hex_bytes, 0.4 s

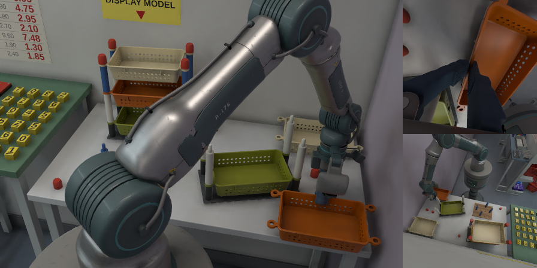R 327 800 814, -2 99 -12, -21 -12 -97, 4. Base. Camera 849, 1 59 81, 100 -1 0

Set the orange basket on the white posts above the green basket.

70789C48C7EC81076AFEE800800800
